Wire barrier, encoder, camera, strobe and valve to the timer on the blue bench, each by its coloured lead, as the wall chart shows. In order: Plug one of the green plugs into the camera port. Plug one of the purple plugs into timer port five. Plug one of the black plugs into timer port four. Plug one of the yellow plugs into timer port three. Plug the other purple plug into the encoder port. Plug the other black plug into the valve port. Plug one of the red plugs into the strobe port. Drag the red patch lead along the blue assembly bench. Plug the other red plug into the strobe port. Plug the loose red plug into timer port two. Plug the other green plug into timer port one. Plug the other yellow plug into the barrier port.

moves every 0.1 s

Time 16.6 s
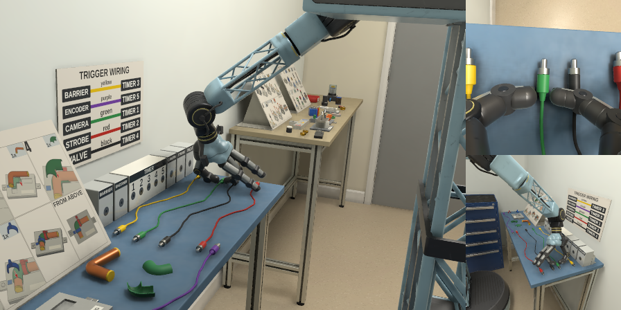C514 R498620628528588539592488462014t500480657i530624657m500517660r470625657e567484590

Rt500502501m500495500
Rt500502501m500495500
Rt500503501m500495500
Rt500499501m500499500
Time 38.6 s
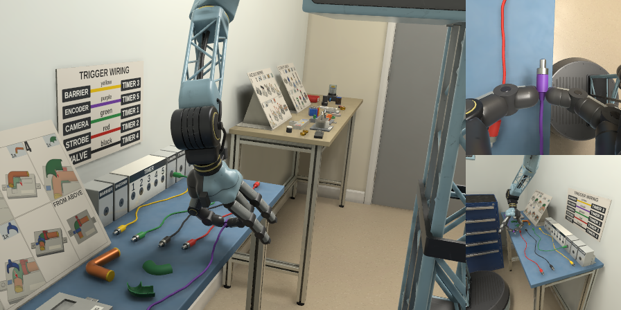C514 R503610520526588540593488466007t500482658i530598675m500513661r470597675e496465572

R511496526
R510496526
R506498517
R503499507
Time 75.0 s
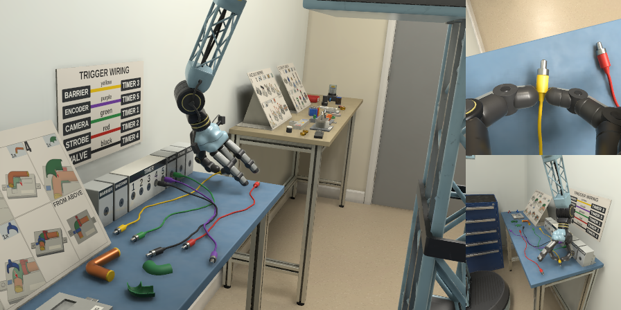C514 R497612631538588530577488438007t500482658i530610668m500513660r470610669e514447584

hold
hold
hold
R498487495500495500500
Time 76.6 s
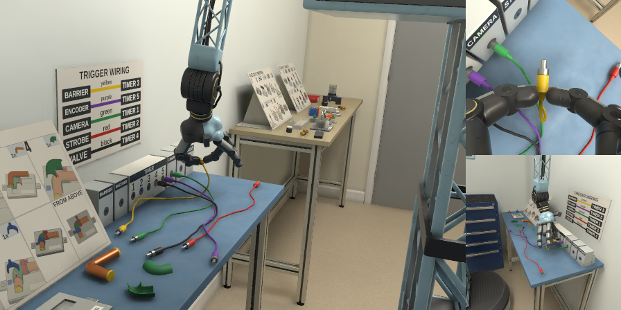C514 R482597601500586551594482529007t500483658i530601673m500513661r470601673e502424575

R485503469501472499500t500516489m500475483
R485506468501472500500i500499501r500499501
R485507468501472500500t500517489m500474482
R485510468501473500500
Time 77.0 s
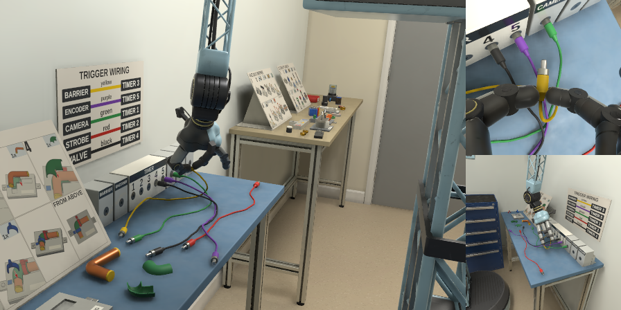C514 R475599588482585549575480563007t500483658i530601674m500513661r470601674e500426575

R484513469501473500500t500518488i500498501m500472481r500498501
R483518473501473500500
R480521480502473500500i500497501m500471479r500497501
R480522491501478501500t500519487i500497501r500497501
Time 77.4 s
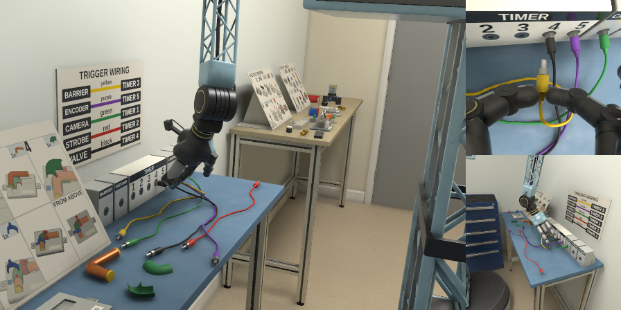C514 R468606577465584541546478586007t500483658i530598675m500513661r470598675e497434574

R482519500500483501500
R490512504500491501500i500498501m500470478r500498501
hold
R500500501500500500500
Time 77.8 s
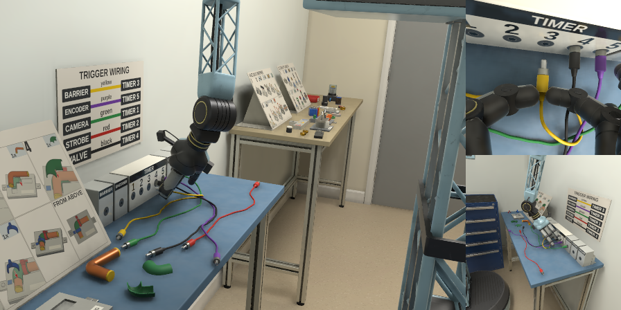C514 R463611576459584535532477592007t500483658i530596676m500513661r470596676e497439575

R500499501t500517489i500497501m500474482r500497501
Rt500514491i500494502m500479486r500494503
Ri500515492r500514493
R500500500i500518490r500518490
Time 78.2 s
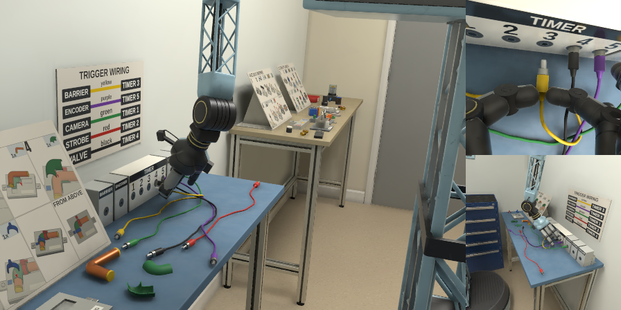C514 R463611577459584535532477592007t500483658i530595676m500513661r470595676e497439575

Ri500518490r500518490
Ri500517488r500517488
Ri500514490r500515489
Ri500511492r500513490
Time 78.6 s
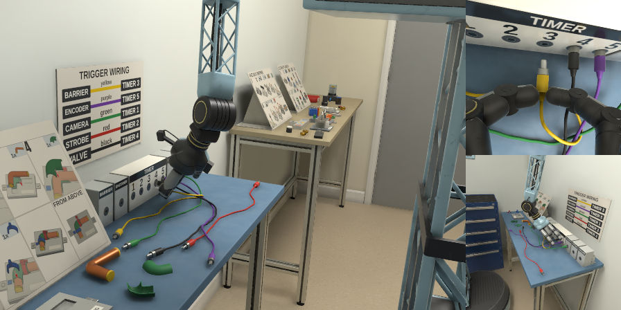C514 R463611577459584535532477592007t500483658i530619661m500513661r470619662e497439575

Ri500507494
hold
hold
hold
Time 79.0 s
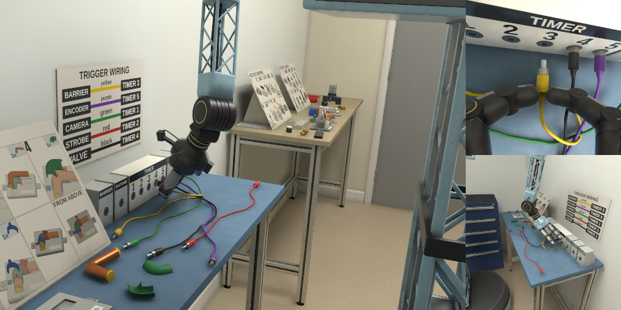C514 R463611577459584535532477592007t500483658i530622659m500513661r470625657e497439575

R495500502500500501500
R490500504
R489500504500499501500
R490500503
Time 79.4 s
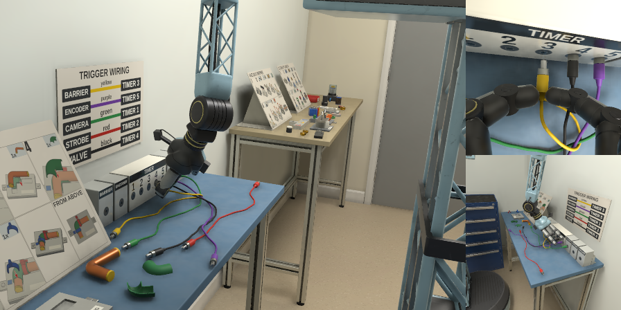C514 R460611578458584535532478592007t500483658i530622660m500513661r470625657e497439575

R493500502
R494499502
R494499502501500501500
R495500502502500503500
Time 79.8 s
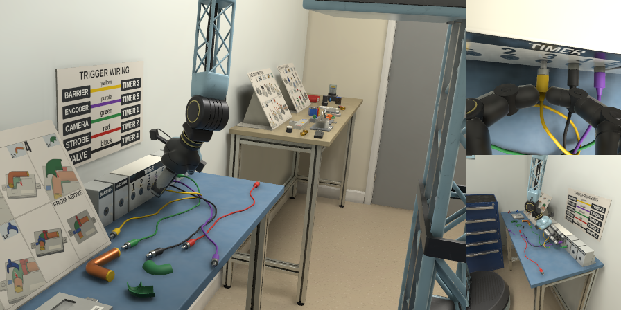C514 R457611579457583535532478592007t500483658i530622660m500513661r470625657e496439574

R496501502503498508500
R496501502504497512500
R497501501505496515500
R496501501505497515500
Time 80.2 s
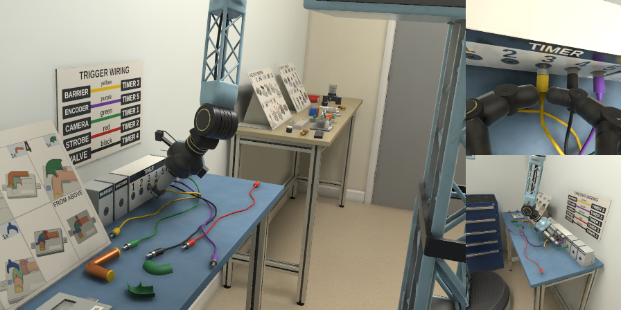C514 R456611579446575537532477592007t500483658i530621660m500513661r470625657e504446579

R494500502503498510500
R491499503
R489499504
R488500505
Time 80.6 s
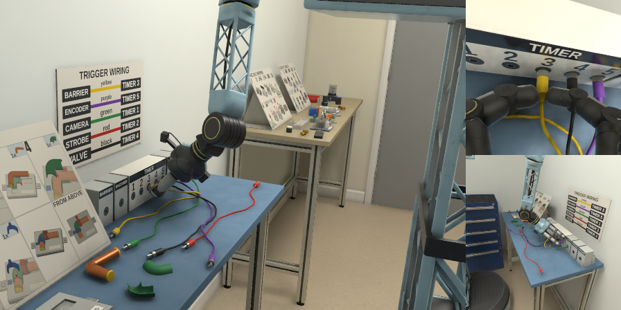C514 R455611580439569538532478592007t500483658i530621660m500513661r470625657e508451581

R491500504
hold
hold
hold
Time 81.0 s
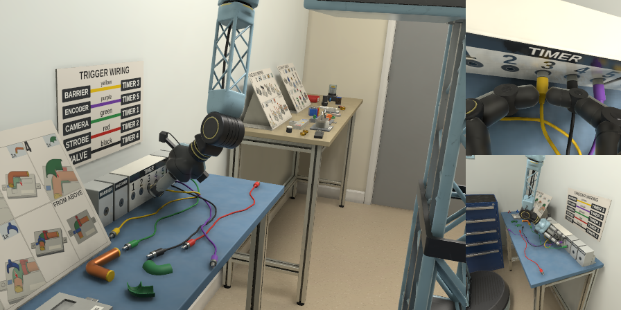C514 R454611580439569538532478592007t500483658i530621660m500513660r470625657e508451581

hold
hold
R493500503t500513492i500505495m500480488r500502498
R496500502t500507497i500503497m500490495r500501499
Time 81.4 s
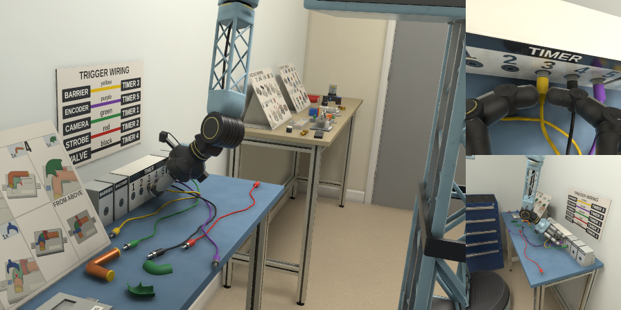C514 R454611580439569538532478592007t500483658i530622660m500513660r470625657e508451581

R499501500t500499500i500501500m500499500r500501500
R501501500m500501500
R503499499501500500500t500499500
R505491498503500499500t500498500i500499501m500502500r500501499
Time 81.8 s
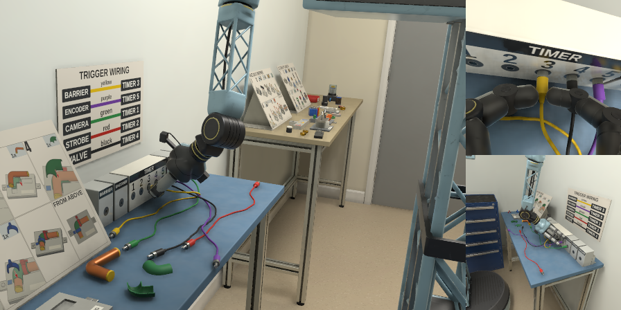C514 R455611580438569539532477592009t500482658i530621660m500514660r470624658e508451581

R508483496505498498500t500498500i500498502m500502500
R510476488503490497500t500495500i500501499m500506500
R513475478499480496500t500494500i500503498m500507500
R518480469497474496500t500496500
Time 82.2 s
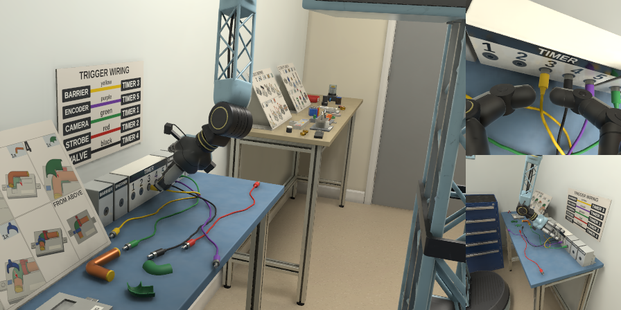C514 R458603575436570533519473594018t500478658i530622659m500519660r470623659e508442581

R522488463497472496500i500502498
R524495458497472496500i500501499
R524498457497472495500i500502498
R525499455497472495500
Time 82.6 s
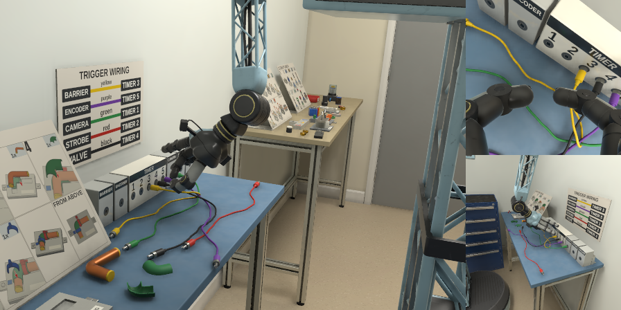C514 R467599558433574506481476595023t500476658i530622659m500522661r470623659e510435582

R525500455498472494500i500503497r500502498
R525500454499472494500e486491492
R524501455499471494500e481493489
R524501455499472494500i500504496r500503497
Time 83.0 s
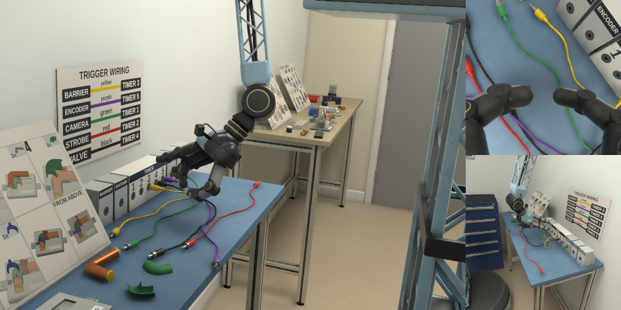C514 R477599540442579481445479581023t500476658i530622660m500522661r470622659e505432579

R525502455500472494500
R525504455501472495500
R524507456502472495500
R523510457502472495500
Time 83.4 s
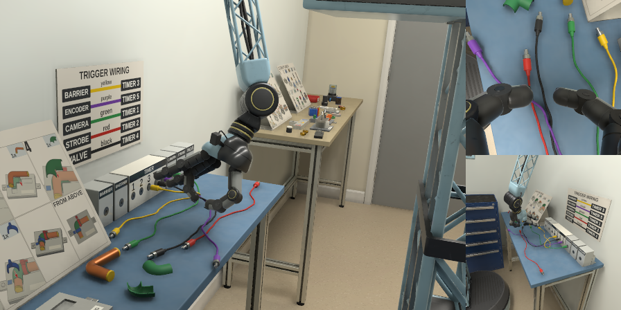C514 R488601522458583463418482554023t500476658i530622659m500522661r470623659e494432572

R522513459502473494500
R518517463503475495500
R513520468503477496500
R507521477502481497500
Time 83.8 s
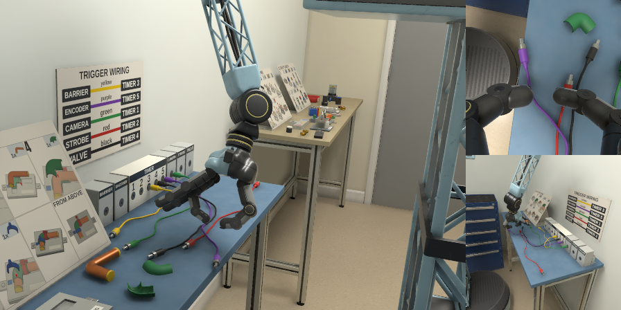C514 R495607507477586455403486522023t500476658i530622659m500522661r470622659e480438561

R502518485502485497500
R500511493
R500504497501497499500
hold
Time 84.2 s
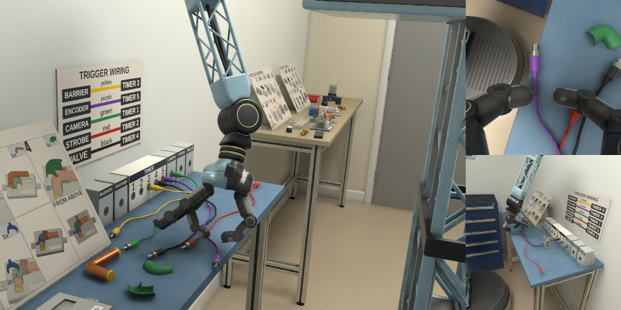C514 R496612503485588454401488508023t500476658i530622659m500522661r470622659e474442555

hold
hold
R502502488500502503500t500497500m500503500
R504504476500504506500t500495500m500505500
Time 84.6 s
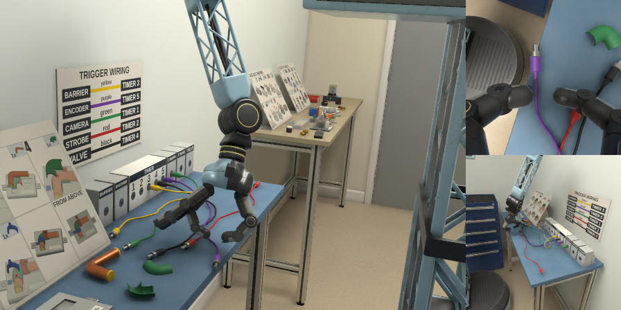C514 R496612501484588454401487509024t500475658i530622659m500522661r470622659e474443555

R505508470501505508500t500496500
R503511474501505507500
R502513483501504505500
R500512492501503502500
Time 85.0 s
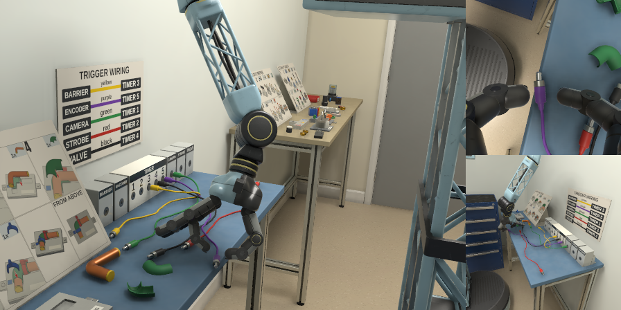C514 R498616491474586456404478515032t500472658i530622659m500526661r470622659e471454552

R495507500500503501500
R489502503500503500500
R486500505500505500500
R484500506500506500500
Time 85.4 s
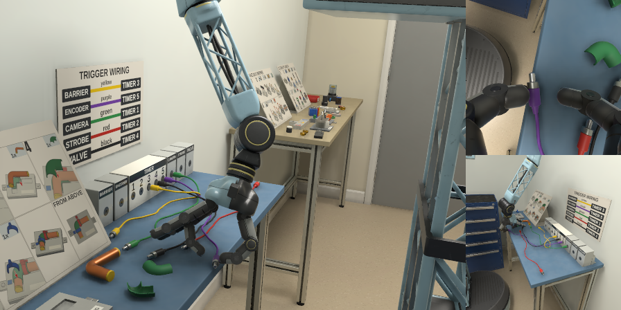C514 R494618492471586458405478520032t500472658i530622659m500527661r470622659e471455552

R484500506500506500500e500496500
R485499506500505500500
R490500503
hold
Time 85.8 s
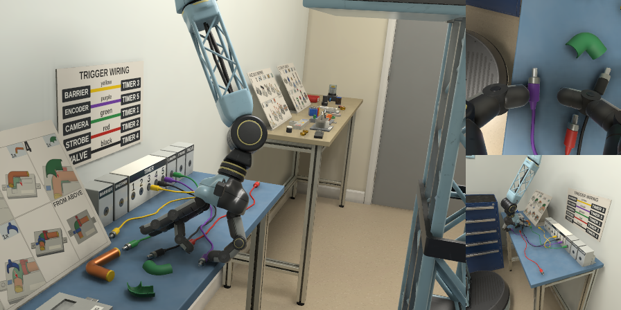C514 R488618494469586460406478526032t500472658i530622659m500527661r470622659e472453552

hold
hold
R504501501499501497500t500504500i500503497m500496500r500502498
R507502503498501493500t500504499i500502498m500496498
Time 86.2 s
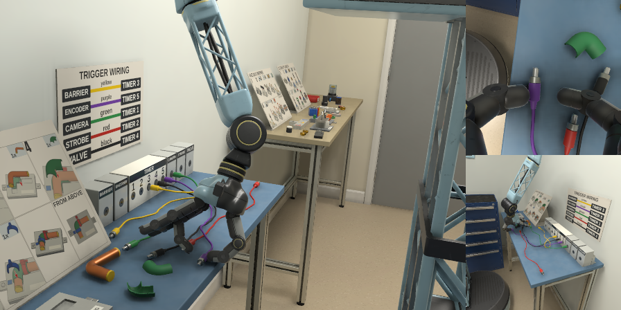C514 R489618494470586460406479526031t500472658i530622659m500526661r470622659e472453552

R507504504498501493500t500509497i500499500m500489495r500499500
R505505503499500494500t500502500i500503497m500498500r500503497
Rt500502499i500503497m500494498r500502498
Rt500506498i500501499m500488496r500501499
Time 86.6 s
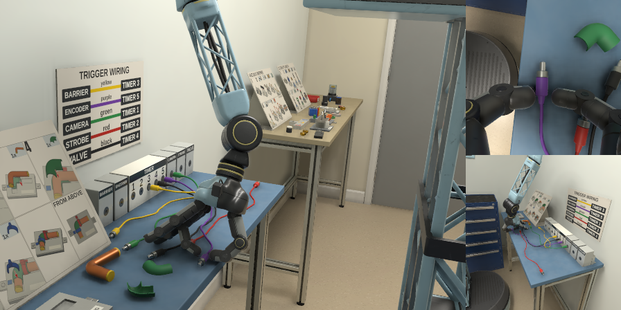C514 R491620495476588458405487528018t500478656i530619662m500519659r470619662e473452554

Rt500497502i500505496m500502502r500505496
R500501500i500508493r500505496
R500501500t500494503i500508493m500509504
Rt500501502i500504496m500497501r500504496
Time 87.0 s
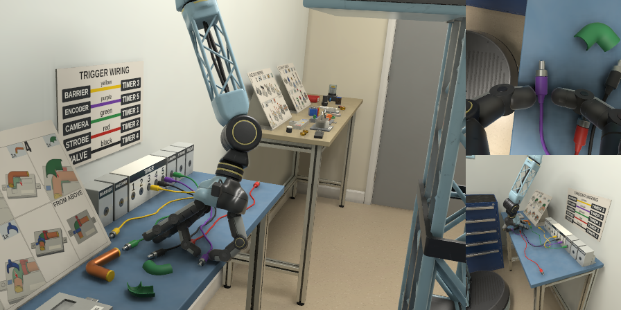C514 R491620495477588458405488527018t500479656i530624658m500520660r470623659e473452553

Rt500504502m500495500
hold
Rt500503502m500495500
Rt500503501m500495500
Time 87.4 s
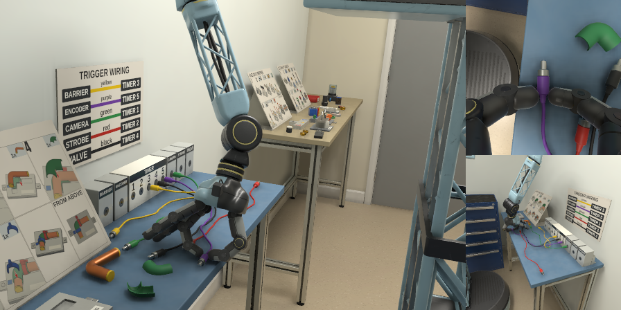C514 R491620495477588458405488527009t500483657i530625657m500515660r470625657e473452554

Rt500498501m500499499
Rt500499499i500496504m500497497r500496503
Rt500500499i500493506m500496497r500493506
R499500500t500502500i500493506m500495498r500492506
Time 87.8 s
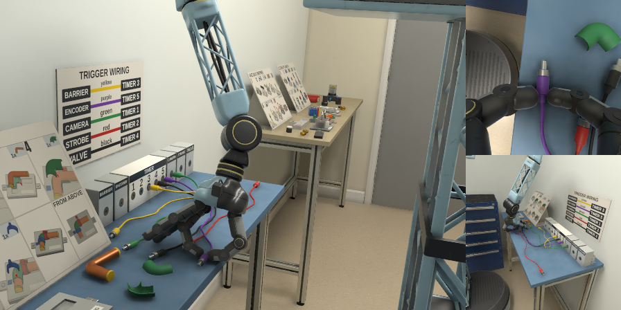C514 R491620495477588458405488527009t500482656i530622659m500514659r470621659e473452553

R500496500i500492506m500496499r500492506
R500493500499500500500i500492506r500492506
R500490499i500492506m500498499r500493505
R500488500i500493505r500494504
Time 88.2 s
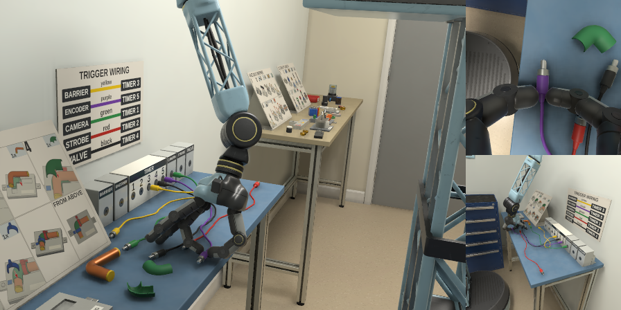C514 R491618495477588458405488528008t500482657i530612667m500513660r470612667e473450554

R500485500i500497502m500498499
R500486500r500499501
R501491499
hold
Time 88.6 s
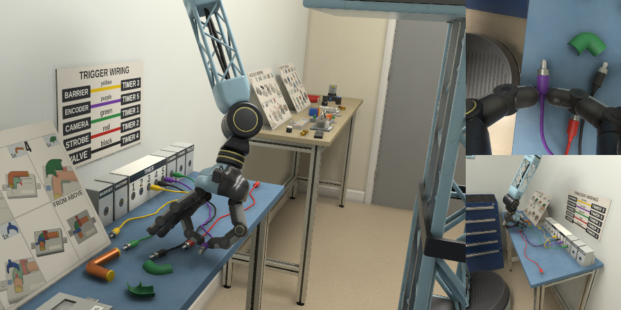C514 R491612495477588458405488528008t500483657i530609669m500513660r470609669e473445554

Ri500501499m500498500r500501499
hold
hold
hold
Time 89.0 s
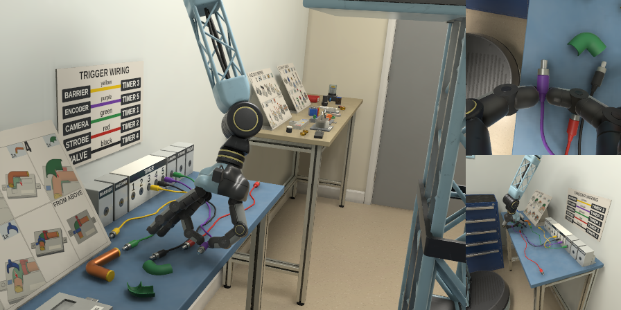C514 R491612495477588458405488528008t500483657i530610668m500514660r470610668e473445554

hold
hold
hold
R497488504500505500500t500503498i500501499m500496498r500501500
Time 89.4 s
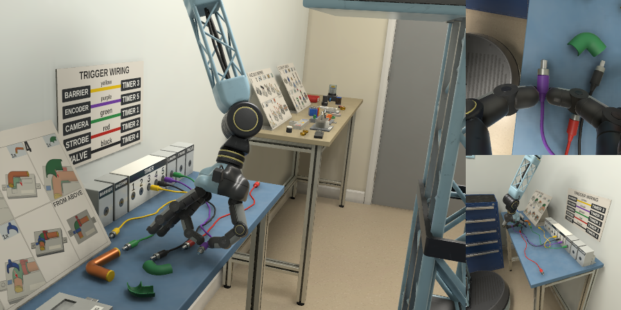C514 R491612495477588458405488528008t500483657i530610668m500514661r470610668e473445554

R493476509501510500500t500506497i500499500m500492496r500500501
R490468514501515500500t500509495i500496503m500487493r500495503
R487470517501518501500t500510494i500493504m500484491r500493504
R483477522500523501500t500511493i500492505m500482489r500494504
